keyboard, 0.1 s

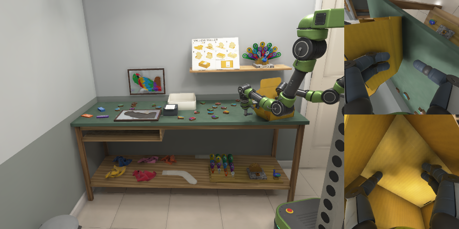R 845 684 1867, -2 100 0, -43 -1 -90, 84, tips 0 -51 145, 12 50 146, -12 50 146. L 620 631 1791, 70 63 34, -64 76 -8, 44, tips 0 31 129, 12 -30 130, -12 -31 131. Base. Camera 703, -1 33 94, 100 4 0

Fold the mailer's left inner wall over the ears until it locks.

L> d10 r2 w3 l1 z2
